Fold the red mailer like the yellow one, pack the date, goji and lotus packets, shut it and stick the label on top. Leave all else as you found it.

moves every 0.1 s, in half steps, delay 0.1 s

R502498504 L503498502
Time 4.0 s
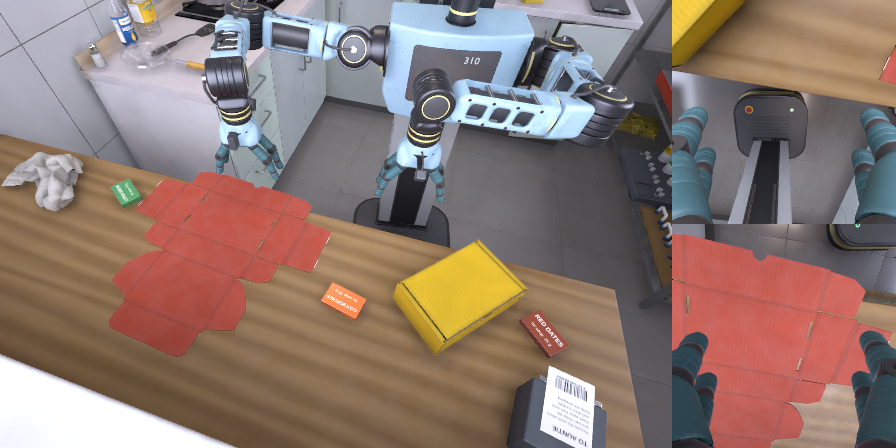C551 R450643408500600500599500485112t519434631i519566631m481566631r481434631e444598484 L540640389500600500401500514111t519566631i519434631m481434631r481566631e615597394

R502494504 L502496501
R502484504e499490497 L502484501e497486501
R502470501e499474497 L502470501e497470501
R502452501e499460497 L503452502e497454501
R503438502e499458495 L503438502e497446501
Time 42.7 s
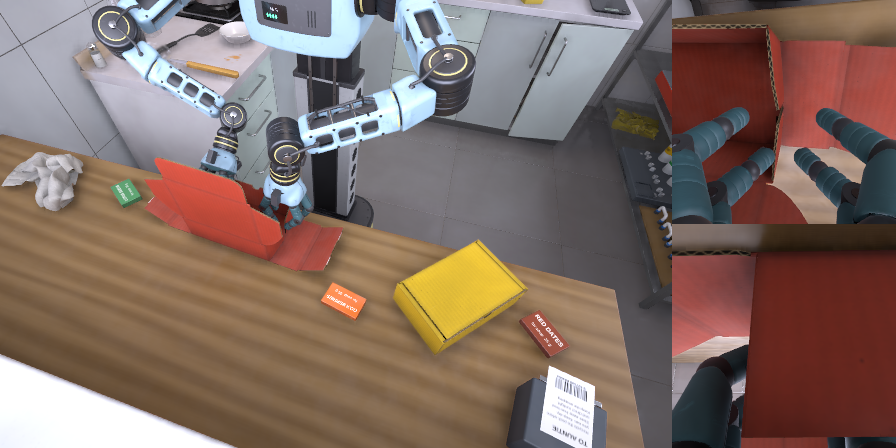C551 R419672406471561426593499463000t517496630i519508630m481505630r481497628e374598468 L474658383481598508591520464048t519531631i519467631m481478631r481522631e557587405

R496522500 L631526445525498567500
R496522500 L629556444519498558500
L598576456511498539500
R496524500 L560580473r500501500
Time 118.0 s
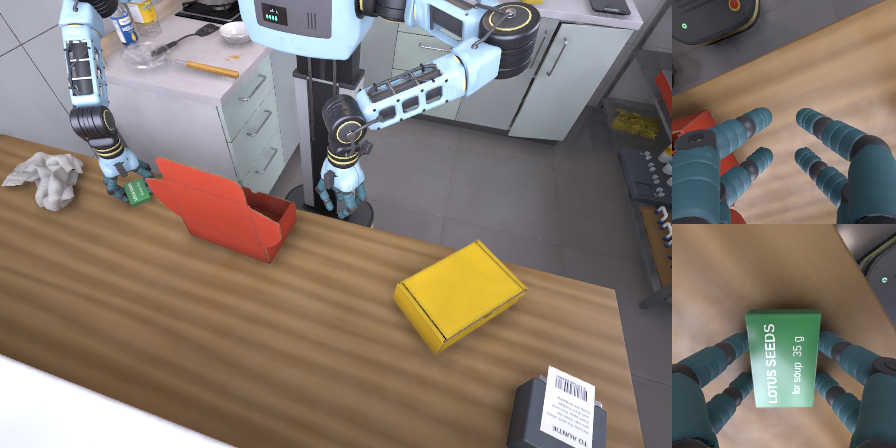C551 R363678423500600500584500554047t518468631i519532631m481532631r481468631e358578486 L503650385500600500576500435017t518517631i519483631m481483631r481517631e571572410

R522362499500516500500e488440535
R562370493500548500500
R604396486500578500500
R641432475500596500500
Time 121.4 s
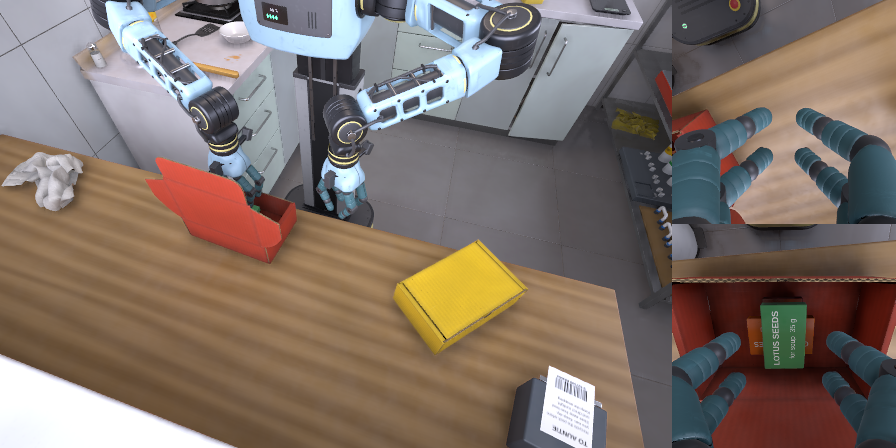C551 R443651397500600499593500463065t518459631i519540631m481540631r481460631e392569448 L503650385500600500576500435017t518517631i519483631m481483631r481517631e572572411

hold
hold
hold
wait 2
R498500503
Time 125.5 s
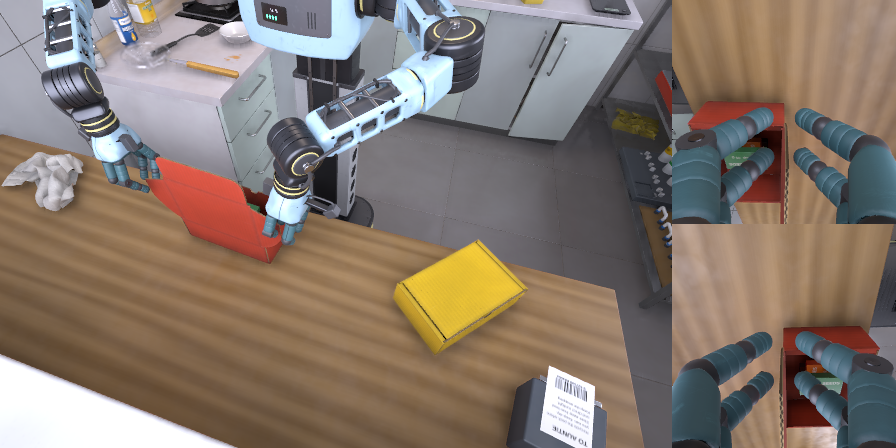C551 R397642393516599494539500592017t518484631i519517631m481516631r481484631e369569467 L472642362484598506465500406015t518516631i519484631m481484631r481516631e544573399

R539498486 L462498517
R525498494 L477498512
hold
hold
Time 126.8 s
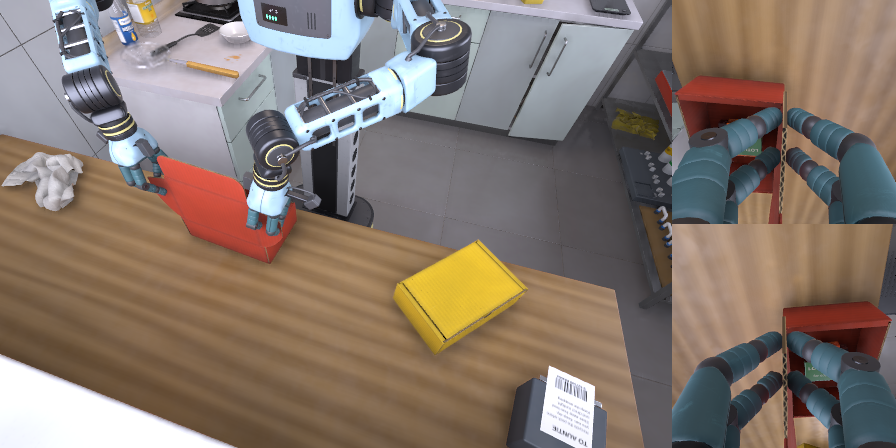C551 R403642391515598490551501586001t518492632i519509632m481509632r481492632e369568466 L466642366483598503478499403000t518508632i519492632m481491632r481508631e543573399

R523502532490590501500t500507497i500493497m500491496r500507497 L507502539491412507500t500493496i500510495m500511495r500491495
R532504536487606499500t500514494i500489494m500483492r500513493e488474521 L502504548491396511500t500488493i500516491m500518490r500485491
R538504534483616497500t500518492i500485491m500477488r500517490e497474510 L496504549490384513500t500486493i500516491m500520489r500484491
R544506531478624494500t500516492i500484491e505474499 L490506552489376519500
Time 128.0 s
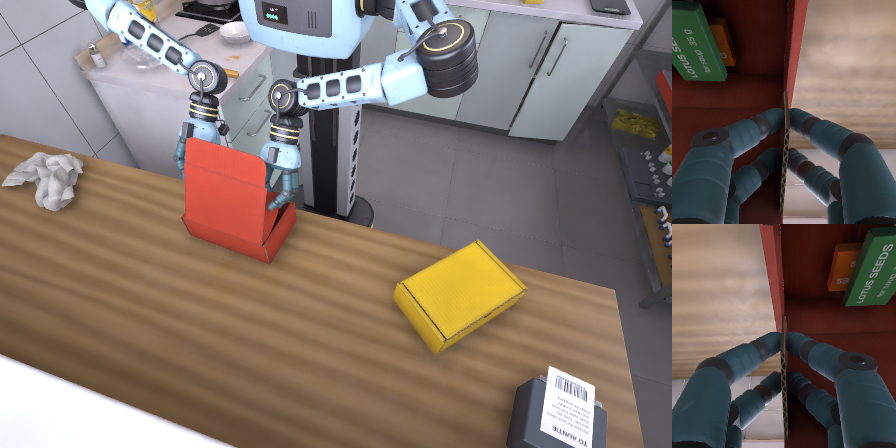C551 R418651406472573438591499458000t519493631i519507631m481508631r481495631e372571463 L466651386477573436594501467000t518508631i519494630m481492631r481505630e544579400

R517558534432496524500e527636490 L511558537434504528500
R512540523454498519500e521606501 L508540526454504519500e477576512
R507520516475498511500 L504522516
hold
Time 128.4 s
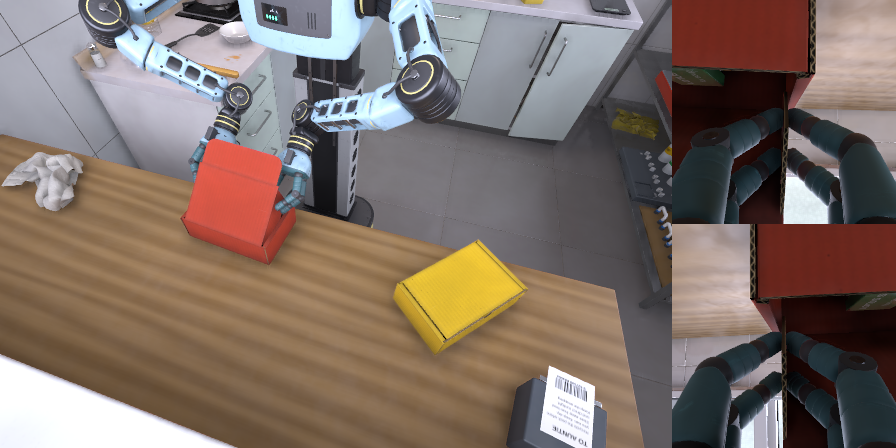C551 R420658409466549419592497460000t519494631i519507631m481507631r481493631e376588462 L467658390468548419593503464000t518508631i519494630m481493630r481506630e540591401

Rm500481490r500519490
hold
R502500501499500502500
hold
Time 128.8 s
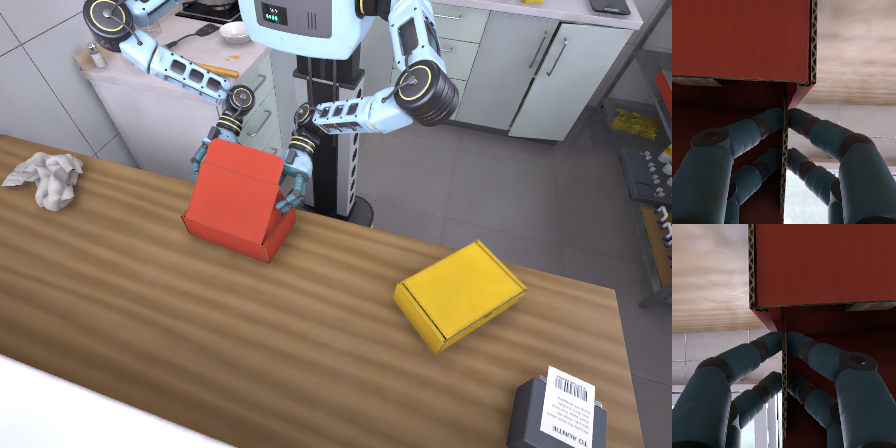C551 R420658410466547419592497460000t519494631i519507631m481507631r481493631e376589462 L467658391467547418593503464000t518508631i519494630m481493630r481506630e540592402

hold
hold
R500500500 L501502498t500493497i500508496m500509496r500492496
L500504496498502496500t500499500i500501500m500499500r500499500
L501502498t500502500i500498500m500498500r500502500
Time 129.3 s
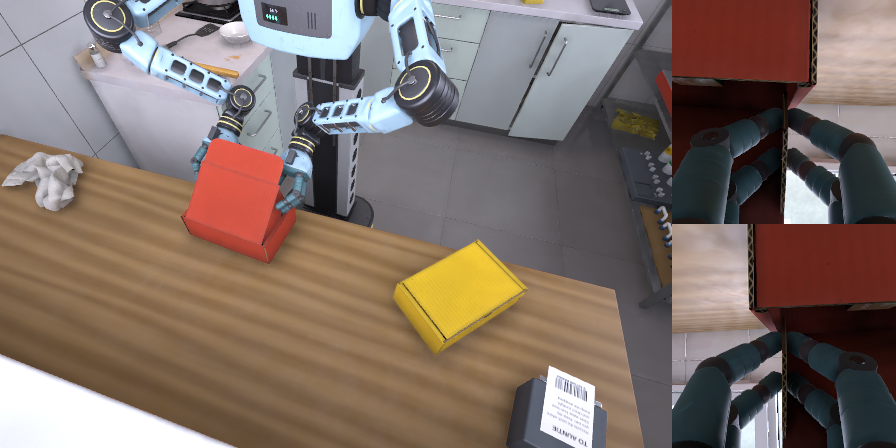C551 R420658410466547418592496460000t519494631i519507631m481507631r481493631e376589462 L467658390467547418593503464000t518508631i519493630m481492631r481507630e540592402

L503496507t500504500i500496500m500496500r500504500
L510484522t500510500i500489500m500490500r500510500e514506504
L518468541t500524499i500477500m500478500r500525499e524512507
L526458558497500498500t500533499i500468500m500470500r500532500e525516508
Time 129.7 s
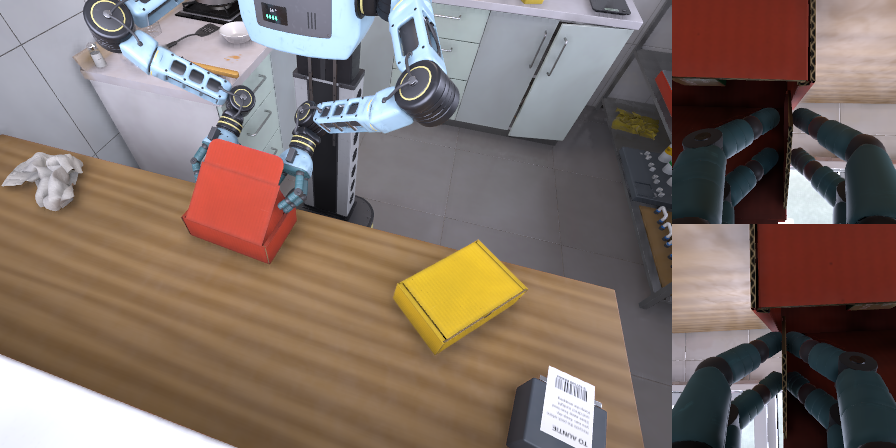C551 R420658409466547418592497460000t519494631i519507631m481507631r481493631e376589462 L468656393467547418593501463022t518521631i519482631m481481631r481518631e542593402

L532454568494502499500t500523499i500475500m500476500r500525500e526520511
L535462554t500511500r500514500e537520513
L543472530e556518520
L571484491504498498500t500500501m500497500e602492528
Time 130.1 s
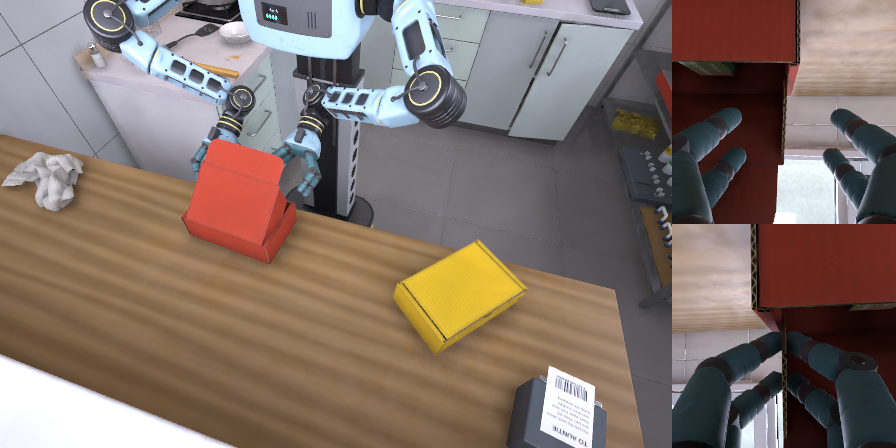C551 R420658409466547418592497460000t519494631i519507631m481507631r481494631e376589462 L473650402466546418593500462069t518544631i519458631m481459631r481542631e548596404

L597488455513498494500e645458545
L601484414535498484500e665418559
L583472384558500474500
L542454367573500472500
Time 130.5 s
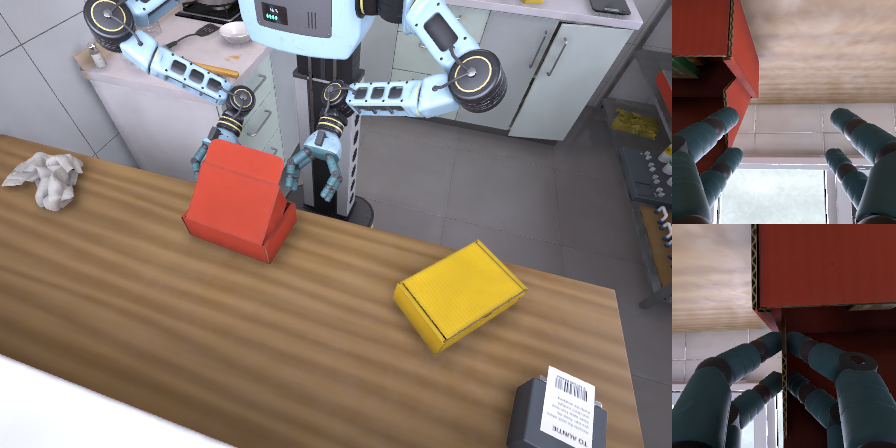C551 R420658409466547419592497460000t519494631i519507631m481507631r481494631e376589462 L488649390472561426593498463069t518543631i519458631m481457631r481543631e571586412

L497436365579500473500
R499500502 L439436391577498476500
L392448428571500479500
L349482479554500484500e327472422
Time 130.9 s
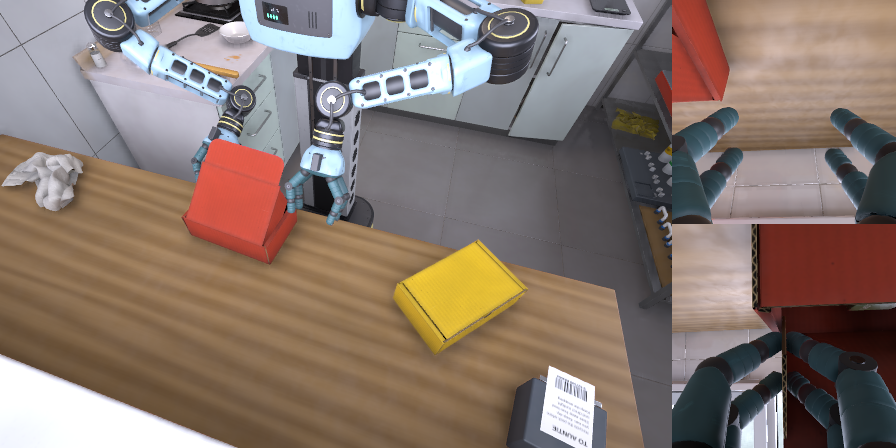C551 R420658409466547419592497460000t519494631i519507631m481507631r481494631e376589462 L484641371484589457593499463069t518543631i519458631m481457631r481543631e566572407

L323518515534502490500e309498437
L318552528e309522458
L328576523503500499500
L360590512496500502500
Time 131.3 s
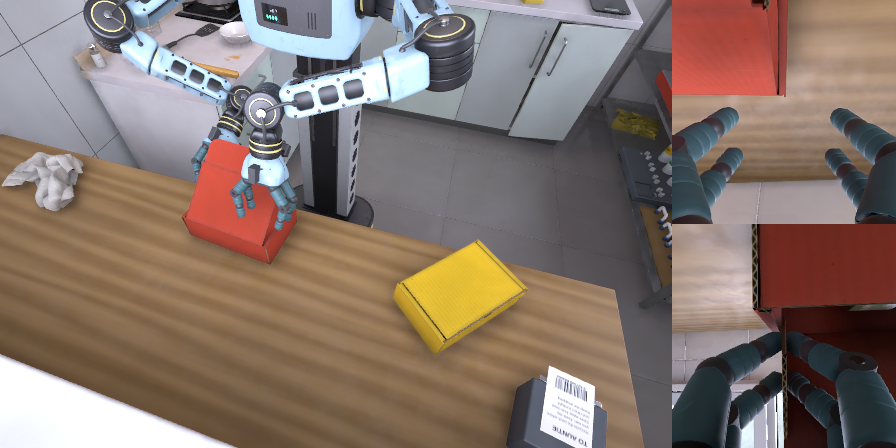C551 R420658410466547419592497460000t519494631i519507631m481507631r481494631e376590462 L456646373489595471593500462069t518543631i519458631m481457631r481543631e536574399

L391596502493500503500
L419592487492500505500
L437580474493500503500
L461556476493500503500
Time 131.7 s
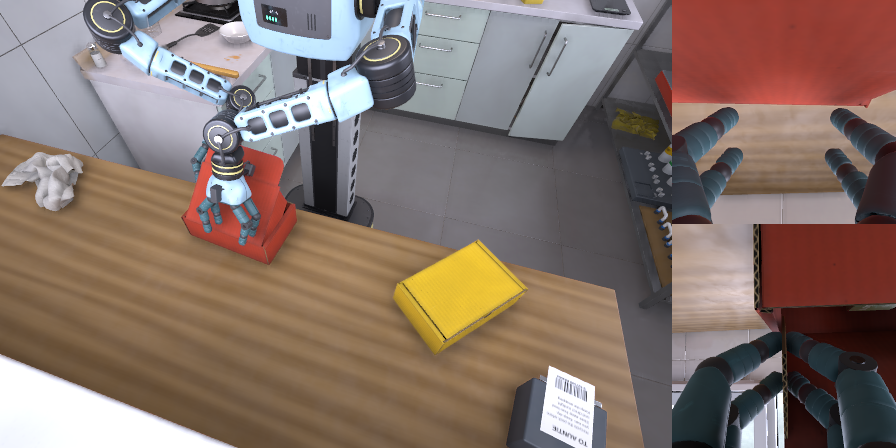C551 R420658410466547419592497460000t519494631i519507631m481507631r481494631e376590462 L439660371487594469593500463069t518543631i519458631m481457631r481543631e518583401

L480532486
hold
hold
L503502502
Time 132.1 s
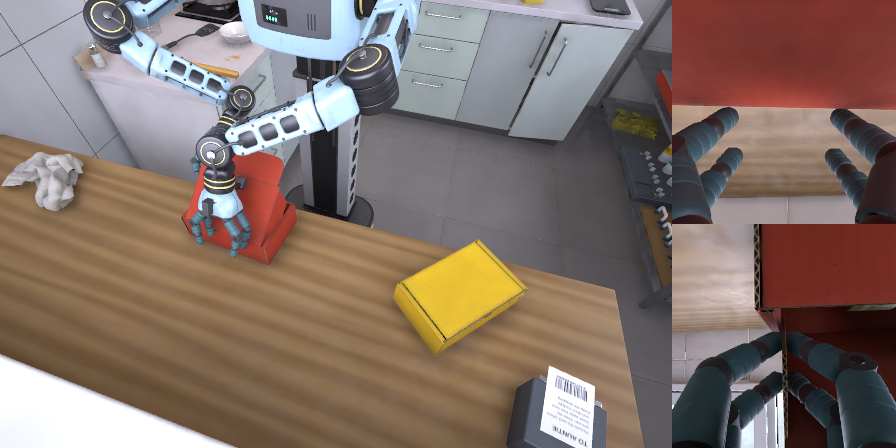C551 R420658410466547419592497460000t519494631i519507631m481507631r481494631e376590462 L437664369487593467593500462069t518543631i519458631m481457631r481543631e514586402

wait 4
L502500501
hold
hold
hold
R501502498t500507497i500491496m500489495r500509496
R499502497501500503500t500499500i500499500m500499500r500499500e499508506 L502500504497502501500
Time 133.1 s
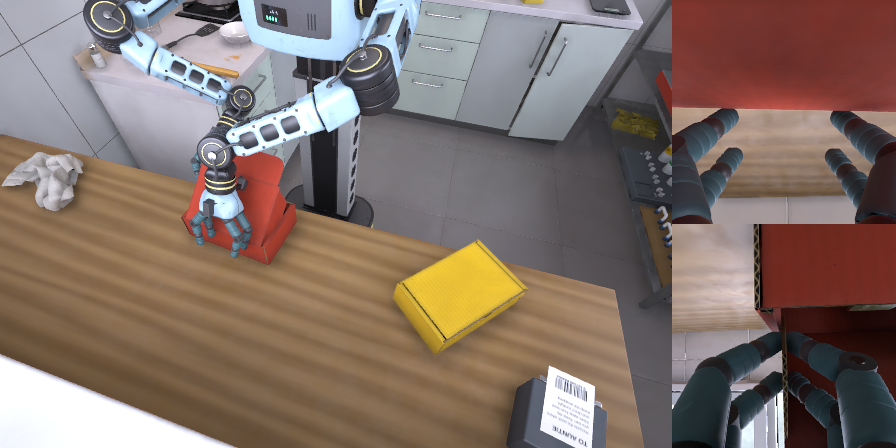C551 R420658410466547419592497460000t519493631i519507631m481507631r481494631e376590462 L437664369486593467593500462069t518543631i519458631m481457631r481543631e514586402

R501500498t500498500i500502500m500502500r500498500e497512510 L502500504496502502500
R503496507t500496500i500504500m500504500r500496500e493516515 L502500504496502502500
R510482522t500494499i500508499m500507499r500493499
R518468541t500494499i500506500r500494500 L503500502497500501500
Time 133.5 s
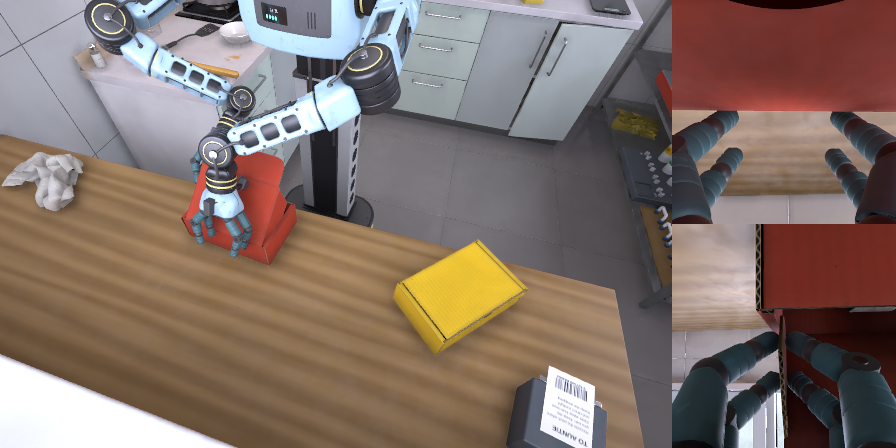C551 R420658410466547419592499460007t519488631i519511631m481512632r481489631e375592463 L437664369485593466592500461069t518543631i519458631m481457631r481543631e515585402

R525456559499500502500t500496499i500503500m500503499r500496500 L503500502
R526454569497498505500t500499500m500501500e492520516
R515462565e484528530
R500472551e475528541
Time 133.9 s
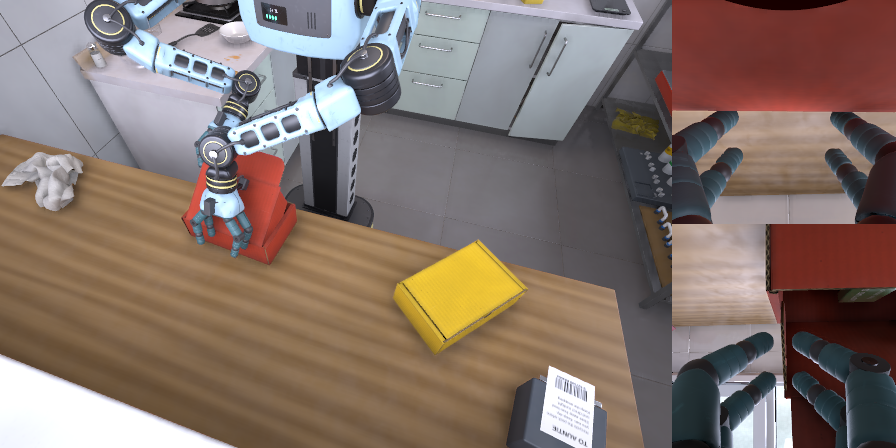C551 R424651420466546418592500461013t519485631i519514631m481515631r481485631e374594466 L437664369486593465592500462069t518543631i519458631m481457631r481543631e515585402

R491484530e479518534
hold
hold
hold
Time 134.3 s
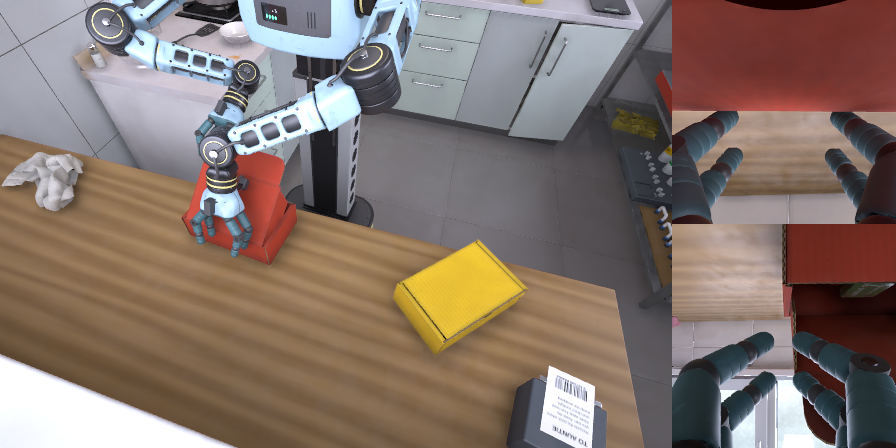C551 R423649423466546418592500461013t519485631i519514631m481515631r481485631e371596470 L437664369486593465592500462069t518543631i519458631m481457631r481543631e515585402

hold
R547496491504496505500t500504500i500496500m500495500r500505500
R592492483513490513500
R629482484535474535500t500504500i500496500m500495500r500505500e597514411
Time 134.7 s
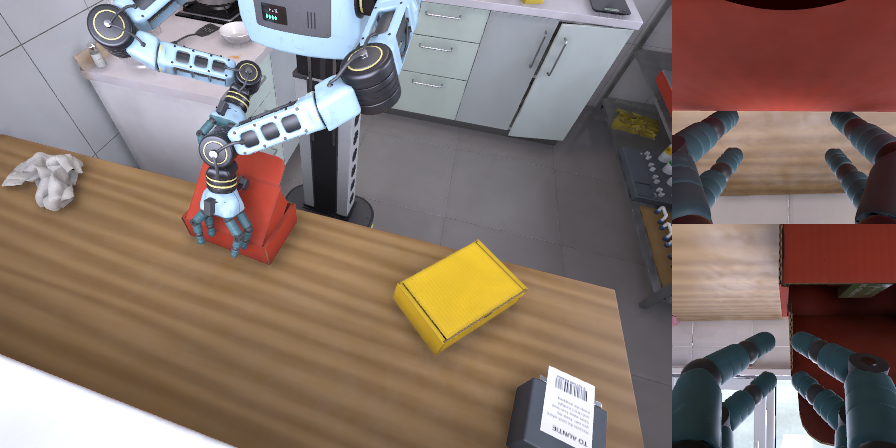C551 R428649422466546418593503463008t519488631i519512631m481512631r481488631e375598466 L437664369486593465592500461069t518543631i519458631m481457631r481543631e515585402

R635470492554454558500t500504500i500496500m500495500r500505500e608486406
R621452505567434575500t500504500i500496500m500495500r500505500e595448412
R598438512572422585500t500505500i500496500m500495500r500505500
R568428508569414591500t500505500i500496500e560374436
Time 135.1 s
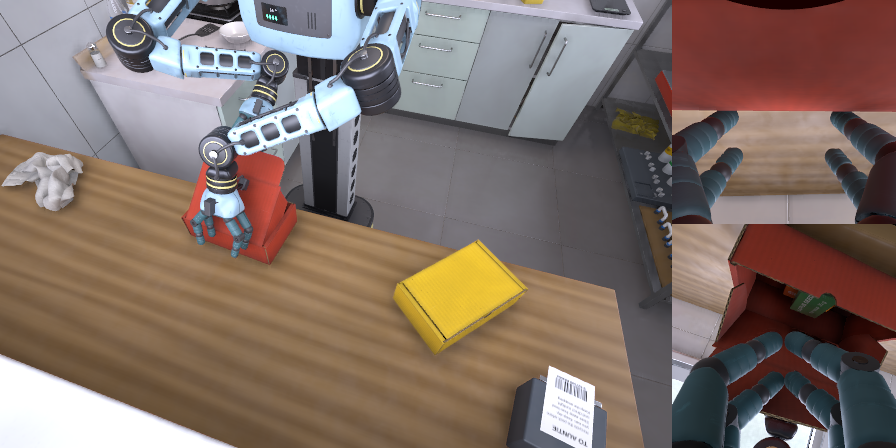C551 R448643421470561426590543499000t519493631i519508631m481507632r481493631e391593452 L437664369486593465592500462069t518543631i519458631m481457631r481543631e515585402

R538426499561408593500t500503498i500495498m500493497r500507497e548336452
R512434484552408592500t500513494i500480490m500479489r500521489e532332475
R495448474542416586500t500508496i500487494m500486493r500514493
R490466478527440560500t500503499i500495498m500493497r500506497
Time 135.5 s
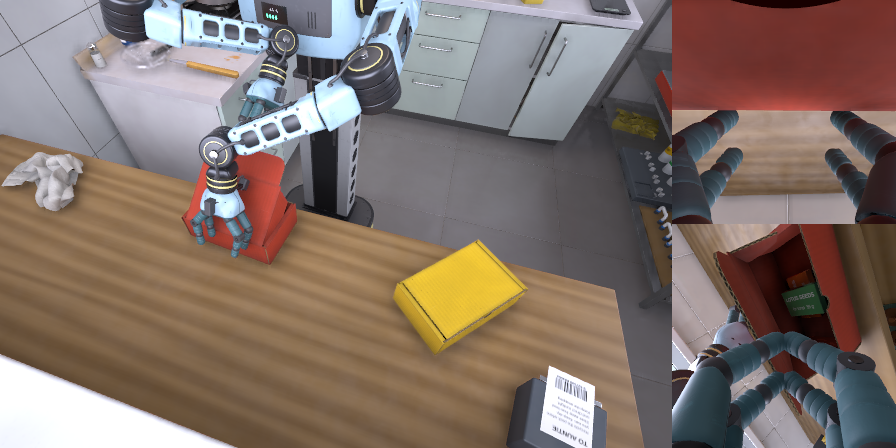C551 R452633420472568432545572553000t519495630i519506631m481506631r481495631e398569446 L437664369486593465592500462069t518543631i519458631m481457631r481543631e515585402

Rt500502499i500496498m500494497
Rt500502499i500496498r500505497
Rt500502499m500495498r500505498
R500498500i500496498
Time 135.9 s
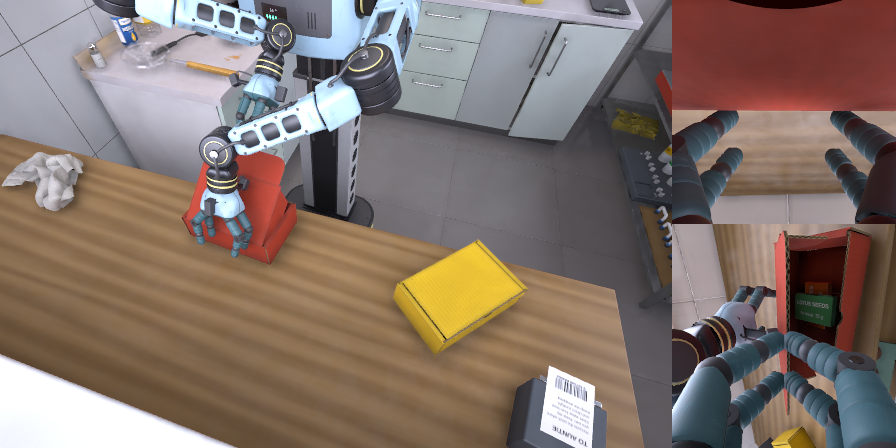C551 R451630418472568432526573563000t519494631i519507631m481506631r481494631e397563447 L437664369486593465592500462069t518543631i519458631m481457631r481543631e515585402

Rt500502499
hold
R500502500m500495497
R499508497 L503500502
R497512493t500502499
R496514491m500495498
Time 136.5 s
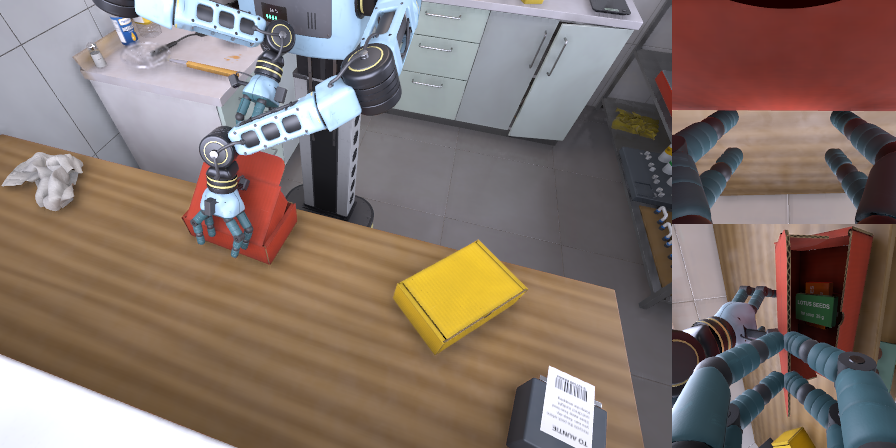C551 R451631417472568432527573563000t519494631i519507631m481506631r481494631e397564446 L437664369486593465592500462069t518543631i519458631m481457631r481543631e515585402

R497512489
R497510489r500504498
R500512496m500495498
R501522503497500501500
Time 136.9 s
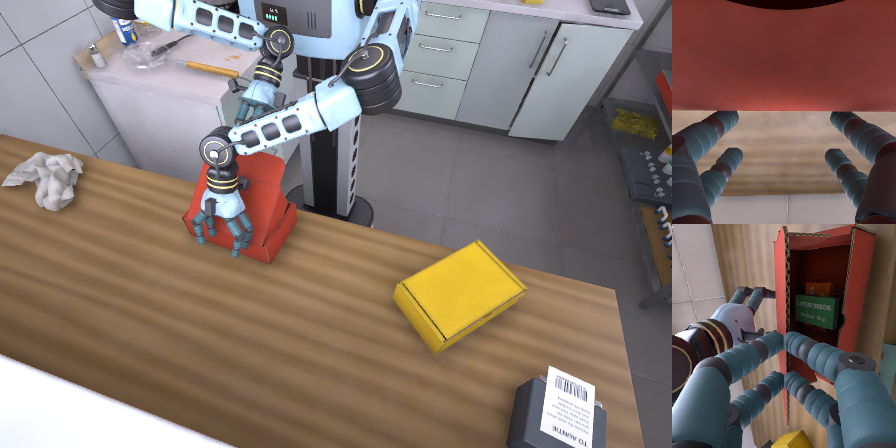C551 R451633416472568432527573563000t519493631i519506630m481506631r481493631e397565447 L437664369486593465592500462069t518543631i519458631m481457631r481543631e515585402

R504534509493500503500t500502499m500496498 L501500503
R504544512490500505500i500497499 L501500503496500502500i500499500
R504540512489500507500m500498499 Lt500500499
R501528505t500504498i500495497m500495498r500509495
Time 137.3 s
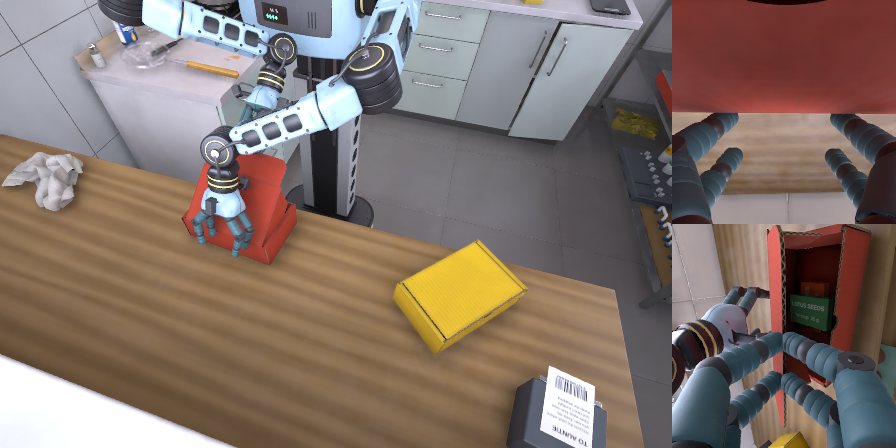C551 R452638418471565429525576560000t519494630i519504630m481503629r481493631e401568445 L437664369485592464592500462069t518543631i519457631m481457631r481543631e516585402

Ri500495498m500495499r500509496
Lt501500500
Rr500510496
Ri500494498m500494499
R496506495t500505499
R498516496497500501500 L501500503
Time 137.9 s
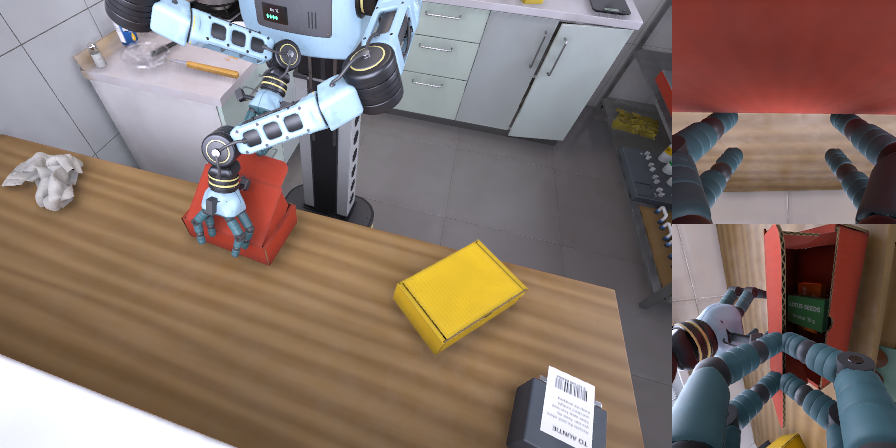C551 R452639419470563428524578558000t519494630i519504630m481503629r481492632e402569444 L437664369485592463592500462069t518543631i519457631m481457631r481543631e516585402

R498528496495500501500m500494498r500512495 L501500503500500500500i500499501
R498542496492502502500m500493498
R497550493493502503500t500505498 L501500505498500499500t501501500
R494556487500502500500i500493497r500508497 L500502507497500501500i500499500
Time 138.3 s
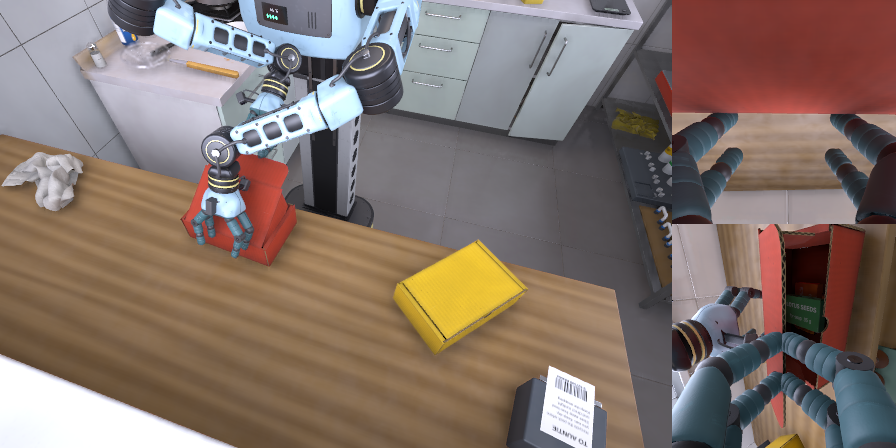C551 R452643419470561426523579556000t519495631i519504630m481503629r481495631e405573443 L437664369485592463592500462069t518543631i519457632m481457631r481543631e516585402

R491556480512500496500m500492497 L500502507
R488550477531500488500 L500502507497500501500i500499499
R488542477544500482500i500494498m500492497r500509497 L502500508495500501500
R488534474544500482500t500505498i500493497m500491496r500510496 L502500508491500504500
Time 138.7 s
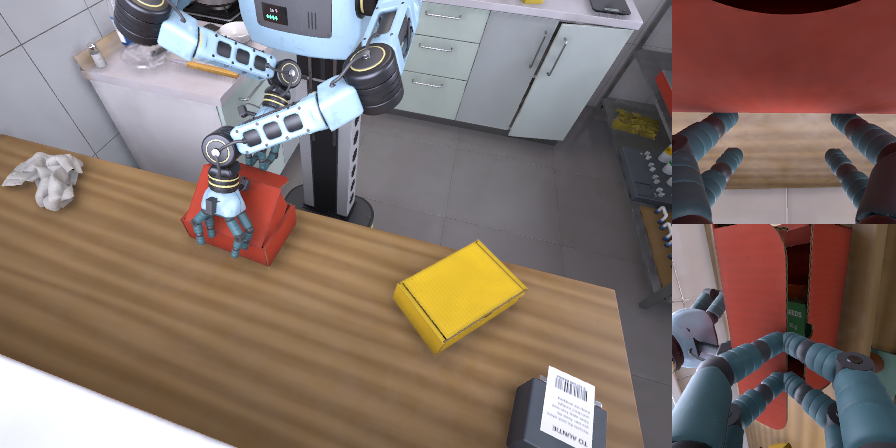C551 R451652417472568432526574563000t519495631i519504630m481504631r481495631e401575444 L437664369484591462592500462070t519543631i519457631m481457631r481543631e516585402

R489528472534500486500t500506497i500491496m500489495r500511495 L502498508490500505500
R487526471512500496500t500507497i500489495m500487494r500512494 L502498508488500504500
R489526472491500504500t500508496i500488494m500485492r500513493 L502498508487502506500
R489526475472500511500t500509496i500486494m500483492r500514493 L502498508485502505500
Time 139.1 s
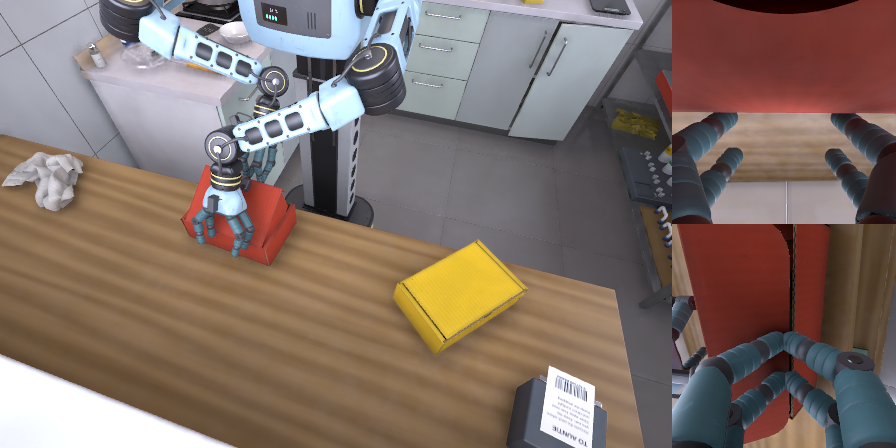C551 R449657413477579444530561574000t519494631i519506631m481506632r481495631e397575446 L437664369483589457593500462070t519543631i519457631m481457631r481543631e517585401

R490524478461500514500t500510495i500485492m500482491r500516492 L502498508484500507500
R496518488464500513500i500484492m500481490r500517491 L502498508481500508500
R499512497471500510500t500511494i500483490m500480489r500518490 L502498508479500508500t500500501
R503506507t500512494i500481490m500479488r500519489 L502498508478500510500e503500499
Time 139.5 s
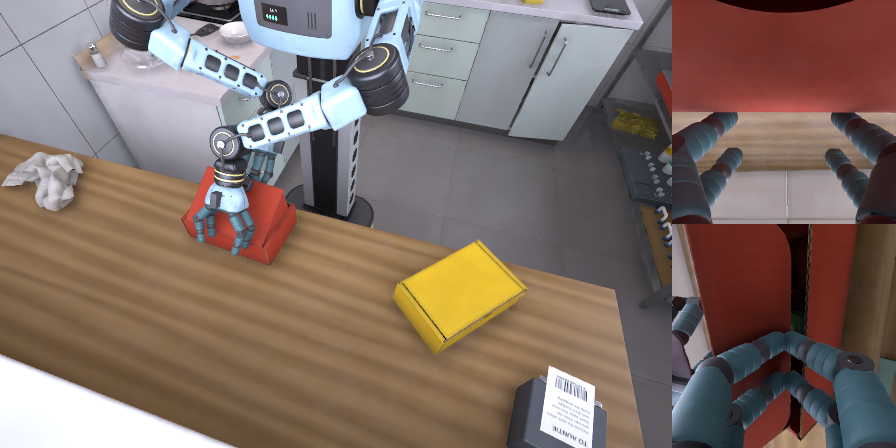C551 R448661409472566431525575561000t519495630i519506631m481506632r481496631e403580444 L438663369480584450593500462070t519543631i519457631m481457631r481543631e518585401

R506502513491500504500i500480489m500478488r500520489 L502498508475500511500
R510498522493500503500t500513493i500479488m500476486r500521487 L502498508478500510500
R513494533492502505500t500514492i500478487r500522486 L500498507483502509500
R510482541493502503500t500515492i500477486m500474484r500523485 L500500507t500501499i500501500m500502500r500498500
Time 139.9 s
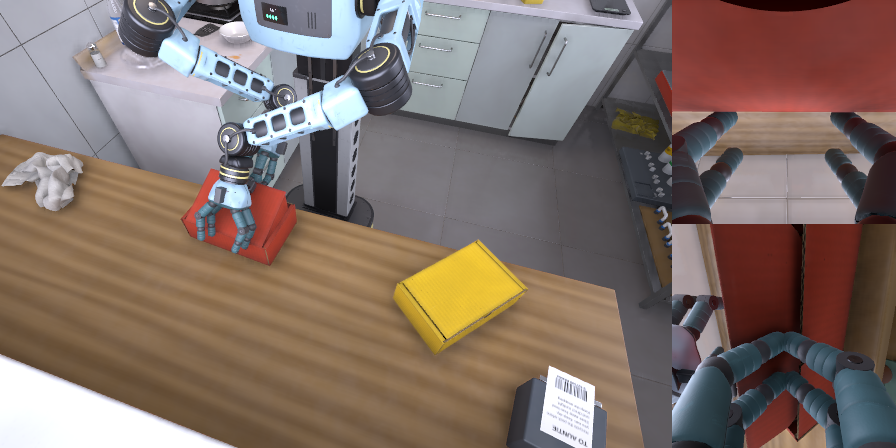C551 R449661411470561427523579556000t519495630i519505631m481506632r481496631e405582444 L438662370476578442593500462070t519543632i519457631m481457631r481543631e519585401

R509470547i500476486m500473484r500524485 L500500504493500503500t500496499i500509500m500508500r500492500
R503472537t500516491i500475485m500472483r500525484 Lt500492499i500515499m500514499r500485499
Rt500517491i500474484m500472482r500526483 Lt500491499r500488499
R499492509t500518490i500473483m500471481r500528482 Lt500496500i500505500m500504500r500496500
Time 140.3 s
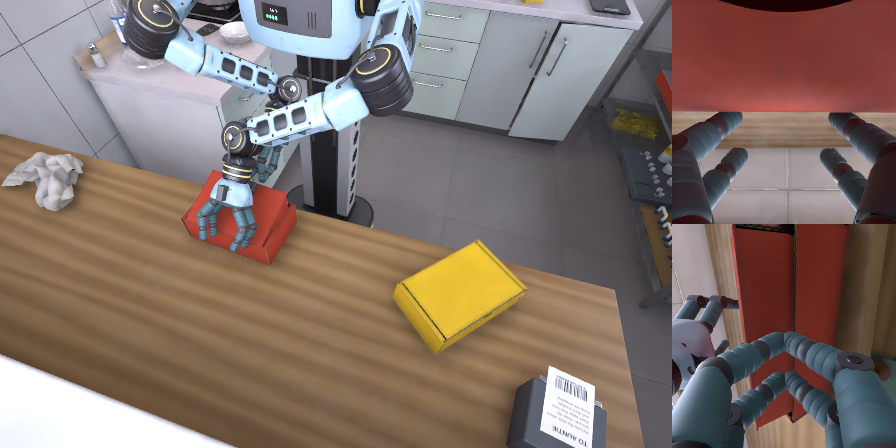C551 R450657418469559425523581554000t519495630i519505631m481506631r481496631e406582444 L438662370475576440592500462056t519538631i519466631m481466631r481533631e519585401

Rt500518489i500472481m500470479r500528480 Lt500501500i500497500m500497500r500503500
R501498503t500519489i500471481m500469479r500529480 Lt500503501i500494501m500494501r500506501
Rt500513492i500479487m500476485r500522486 Lt500504500i500494500m500493500r500507500
R487488502500490500500t500506497i500488494m500486493r500513493e483474501 Lt500504500i500494500m500494500r500506500
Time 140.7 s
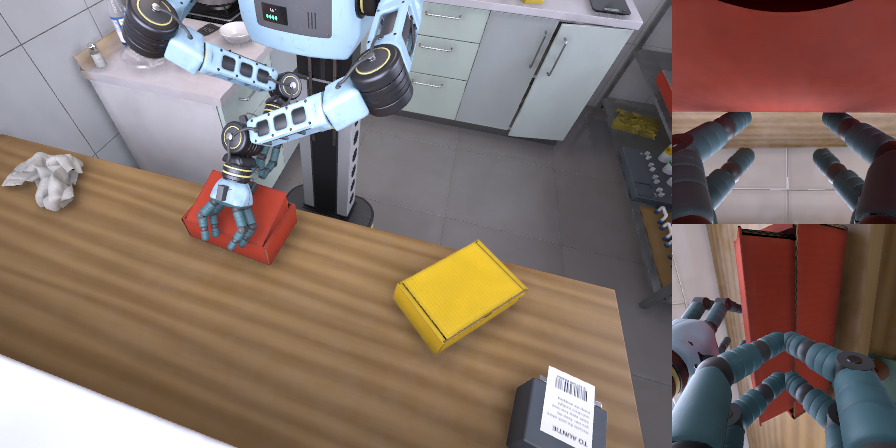C551 R450657418469559426523581554000t519495630i519505630m481505631r481496631e406582444 L438662370475576440592500462055t519538631i519466631m481465631r481535631e519585401

R465466500503476499500t500500499i500498499m500496498r500503498e448432509 Li500495500m500495500r500505500
R440448495505462499500r500503498 Lt500502500i500495500
R423442484511454497500t500501499i500498498
R425456474515456498500i500498498m500496497e372396573 Lm500498500r500502500
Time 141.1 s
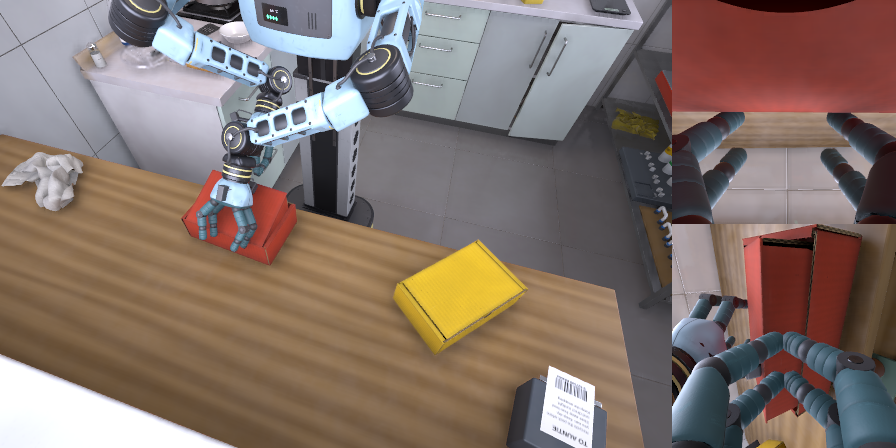C551 R444652417479560423516580558000t519493630i519506631m481506631r481494631e395569447 L438662370475576440593500462063t519540631i519461631m481460631r481540631e519585401

R438478463518462497500e383438579
R458504461518472497500r500504498e410486565 Lt500501500
R477530468517484499500m500496498e445520537 L501500503
R491546480517492499500r500503498e467546520 L500500500503500499500t500501500i500498500
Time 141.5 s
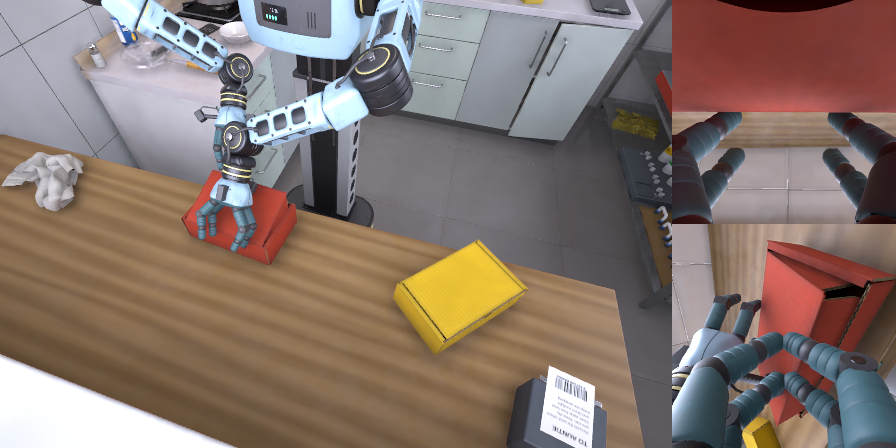C551 R435649411496568427504573568000t519493630i519506630m481507631r481494631e379562458 L438662370475576440592500462064t519541631i519460631m481459631r481541631e519585401

R501556491519498500500e481558508 L500502496510500495500
R504556498517500499500e488558504 L500502493520498491500
R504554500516500500500e488556504 L500502493528498489500
R503544502512500500500i500497499e491552507 L499504495531500488500
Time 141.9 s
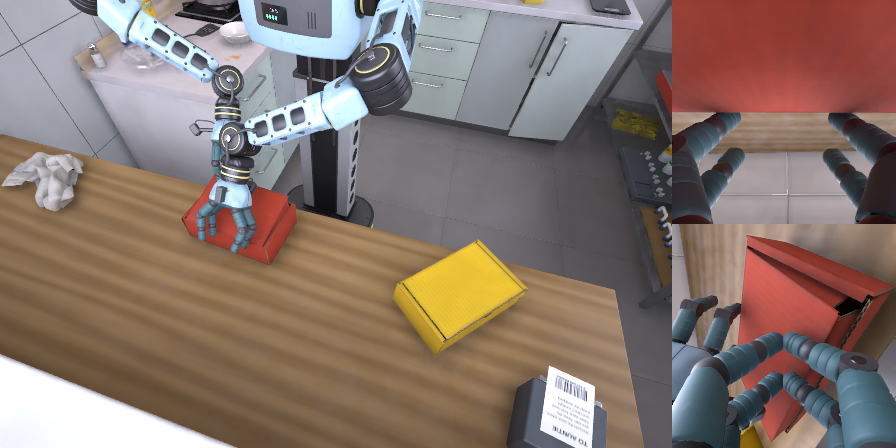C551 R435657410497575434503566575000t519493630i519506630m481505630r481493631e377571459 L438663369478580445593499462066t519542631i519459631m481459631r481541631e518585401

R502534501m500498499r500504498e489548510 L499504495529500490500
R501524503 L499502497521500492500
L500500500512500496500
Lt500501500i500498500m500498500r500502500
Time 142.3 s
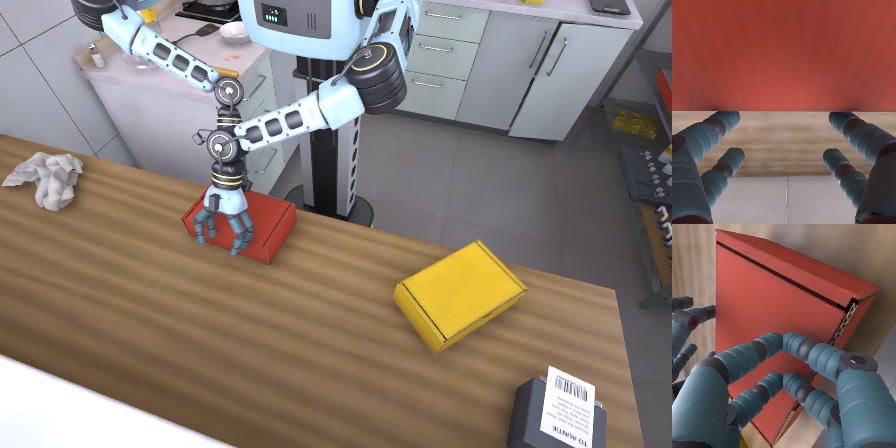C551 R435663410497578437503563578000t519493630i519506630m481506630r481493630e375577460 L437664369483589457593500462067t519542631i519459631m481459631r481541631e516584401

hold
Rr500503498 Lt500501500
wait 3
Rt500500501i500501501m500503501r500498501
hold
Rt500501500
Rt500502500i500501501
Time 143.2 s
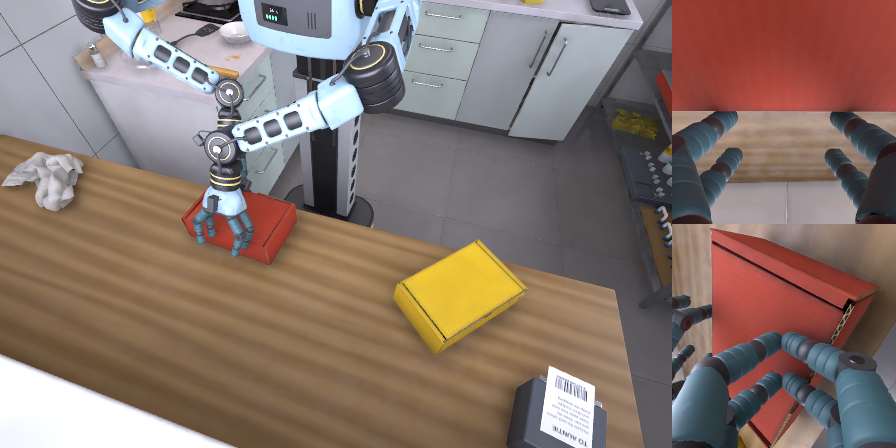C551 R435663410497578437503563578000t519492632i519506630m481506630r481491631e375577460 L437664369483589458593500462069t519543631i519457631m481457631r481543631e516584401

Rm500502501r500501500
Rm500501501r500502500
Rt500501499i500501500m500501500r500501499
R500496500t500502498i500499499m500499499r500503498 L503494502503500499500t500494500i500506500m500506500r500494500
R499472502501502498500t500498499i500503500m500503500r500499499 L522472506510500495500t500488500i500512500m500512500r500487500
R493444503502508497500t500491500i500511501m500510501r500492500 L548450513518504490500t500488500i500512500m500512500
R484432500506530490500t500487500i500514501m500514501r500488501 L592442511510516480500t500488500i500512500m500512500r500488500
R475438495511554481500i500512501m500512501r500489501 L625446505495530474500t500496500i500505500m500505500r500496500e598442484
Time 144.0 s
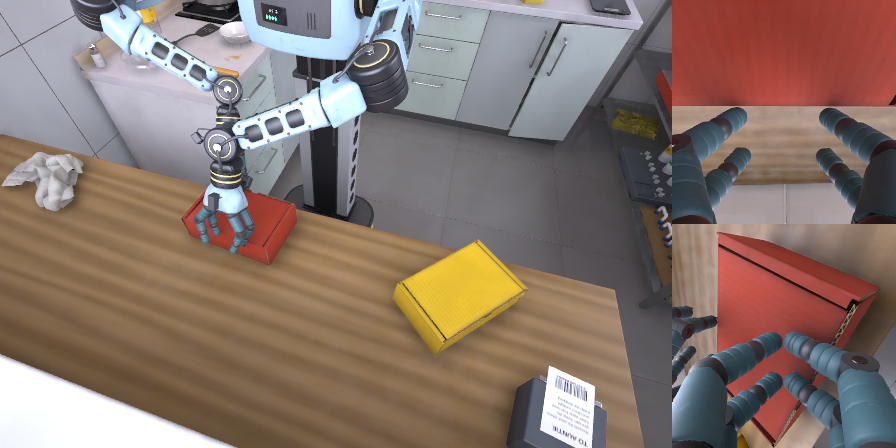C551 R434659410497578438506562578009t519487631i519512631m481511630r481488630e374573461 L441659370486592463592499461047t519531631i519467631m481468631r481532631e522580400

R469456489518574474500 L652462496475546468500t500496499i500507499m500507499r500493499
R465470484520584470500r500497500 L665478489461554465500t500496500i500504500m500505500r500496500
R464482483521586468500i500501500m500501500 L671488486454558463500i500505500m500505500r500495500
R464490483520586470500e499506497 L671492486453560462500t500497499i500505499m500505499r500496499
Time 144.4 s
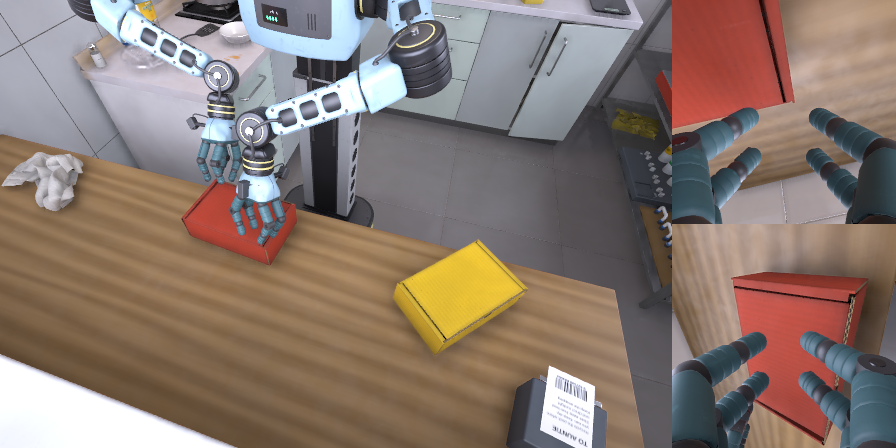C551 R429652408486585449544552573025t519479631i519521631m481521631r481479631e372573463 L465653368491588454578478442034t519525631i519474631m481475631r481525631e542572399

R462494482520586470500t500501501i500499500m500499500r500501500 L671494486452562464500t500492498i500513497m500513497r500487497e654500546
R462494482520586470500e500504496 L669494487450562463500t500497499i500503499m500504499r500496499e674532572
R462496482519586469500t500501500e500514500 L670496488449562465500t500502501i500497501m500497501r500502501e686552607
R462496482519586469500 L671494486447560464500e681550637
